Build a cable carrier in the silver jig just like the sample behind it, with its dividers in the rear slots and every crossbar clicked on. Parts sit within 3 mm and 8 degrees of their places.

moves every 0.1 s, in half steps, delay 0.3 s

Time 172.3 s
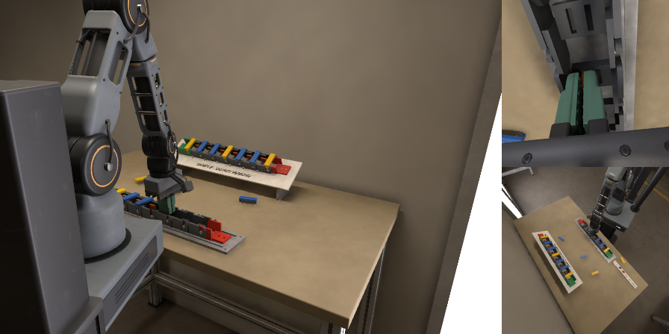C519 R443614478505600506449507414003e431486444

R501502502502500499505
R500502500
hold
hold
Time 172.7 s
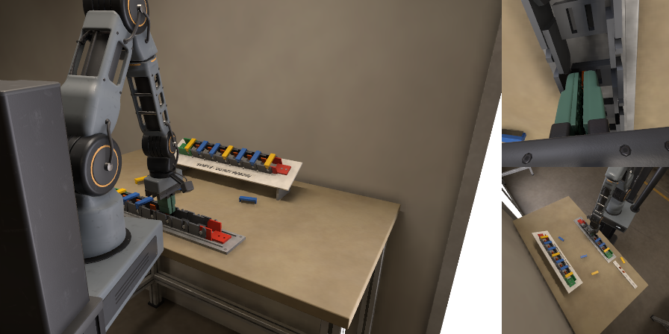C519 R443614478505600506449508414003e431486444

hold
hold
hold
hold
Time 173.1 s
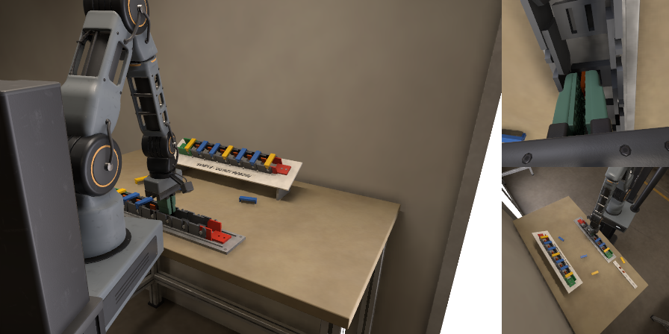C519 R443614478505600507449508414006e431486444

R499492498
R499484498
R500476500
R497472503498500501517
R476468514
R449466528
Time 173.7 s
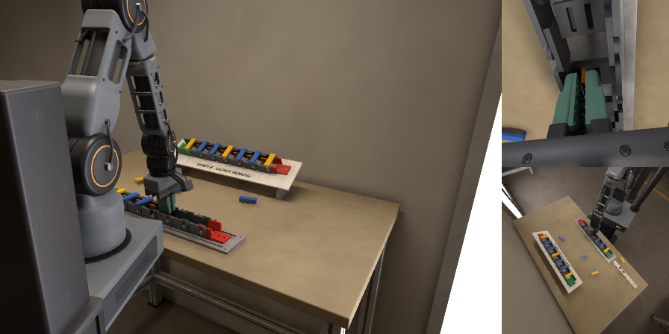C519 R443613478505600507449508414006e430485442

R419476545
R398490558499500503500
R387498562497500503500
R384500564497500503500
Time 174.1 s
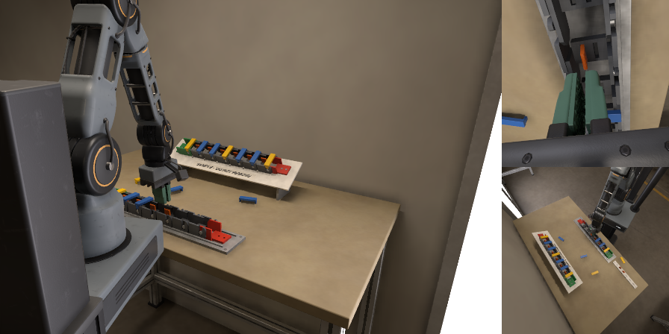C519 R437606481505600506449508414006e426482437

R384500564497498503500
R384500564497498503500
R385500563497500503500
R385502563498500505500
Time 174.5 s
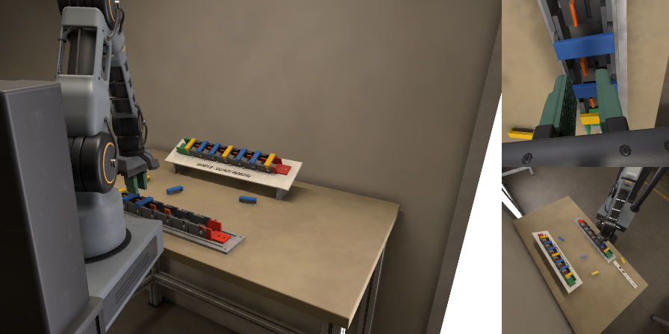C519 R415604494504600504449506414023e417485443

R384502566498500505500
R385502563497500503500
R393504560497500503500
R403510554
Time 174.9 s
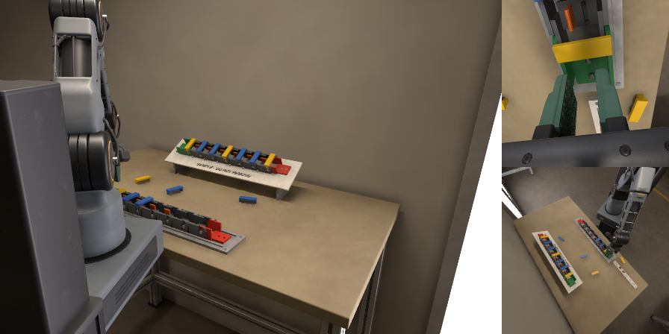C519 R392604507502600502449503414023e406491451

R425522542
R448532531
R473532518
R492526506
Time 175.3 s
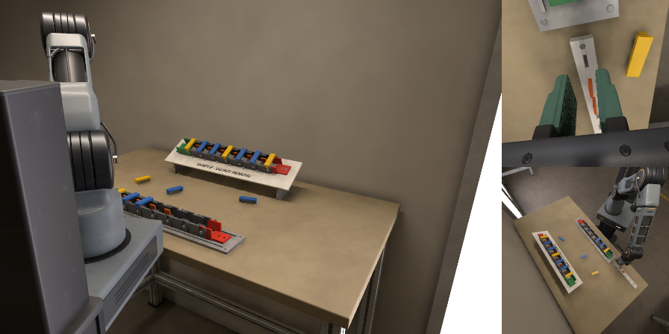C519 R369605519501600500449500414023e396501459

R500516500
hold
hold
hold
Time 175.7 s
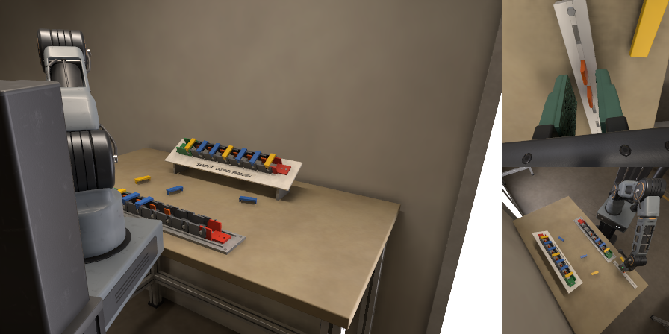C519 R362611523501600500449500414023e391508463

R501514502
R502526504498498501477
R502522504
R501506502501500502500
